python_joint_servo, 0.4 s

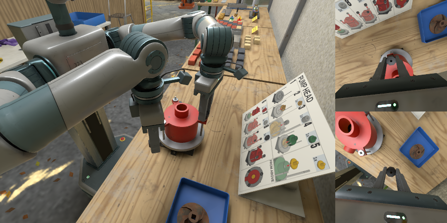R joints 105 40 -84 104 -75 103 -152, 573 -204 202, 0 0 -100, 62 -78 0, 32. L joints 103 13 -89 78 102 -97 -119, 653 9 171, 0 0 -100, -8 -100 0, 32. Torso joints 630. Base. Camera 753 -444 586, -36 65 -67, 88 47 -2
right.servo_j([1.835, 0.695, -1.458, 1.809, -1.304, 1.792, -2.656])
right.gripper.move(0.032)
left.servo_j([1.804, 0.223, -1.546, 1.361, 1.777, -1.688, -2.069])
left.gripper.move(0.032)
torso.move(0.630)
base.move(0.000, 0.000, 0.000)

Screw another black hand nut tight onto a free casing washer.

right.gripper.move(0.000)
left.servo_j([1.792, 0.221, -1.526, 1.357, 1.764, -1.705, -2.394])
left.gripper.move(0.045)
